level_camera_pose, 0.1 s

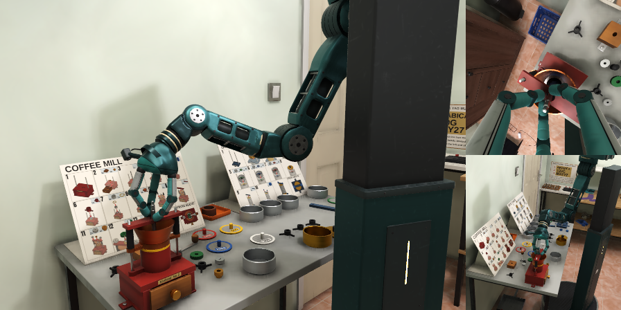R -197 276 796, -21 96 -20, 74 29 61, 15, tips 0 -6 147, 17 10 153, -18 10 153. Base. Camera 481, 0 18 98, 100 2 0
R451569449479596480574529561015t500500500i500500500m500500500 B500500500

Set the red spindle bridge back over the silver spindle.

R451569449479596480573529562023t500482505i504502498m497502498
